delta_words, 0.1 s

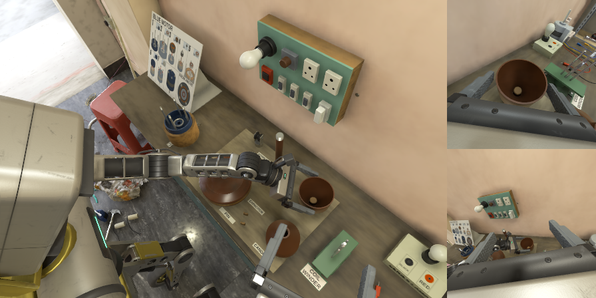R 78 404 77, 46 24 85, 87 4 -48, 110. L 150 757 315, 84 50 -23, -27 1 -96, 110. Base. Camera 1624, -12 83 54, 99 14 0

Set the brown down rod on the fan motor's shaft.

L right 12 down 8 near 3 tipaway 0 B500500500
